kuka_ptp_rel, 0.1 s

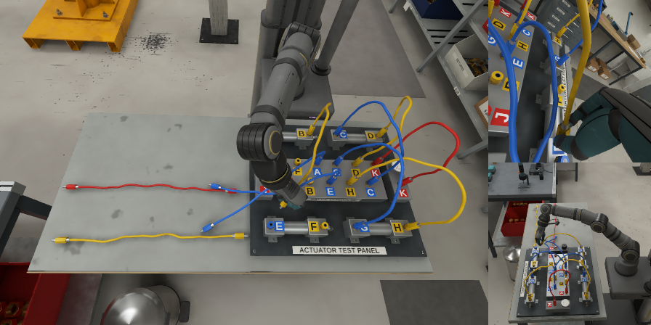R joints 14 43 -7 49 38 80 -80, 594 -72 950, -2 -5 -100, 56 83 -5, 2, tips 13 29 104, 13 49 104, 6 38 53. Torso joints 429. Base. Camera 758 -197 1482, -45 4 -89, -2 100 5

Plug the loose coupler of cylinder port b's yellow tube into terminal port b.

PTP_REL {A1 -0.11, A2 1.18, A3 1.30, A4 -0.85, A5 0.64, A6 4.24, A7 1.17}
GRIP(0.0)
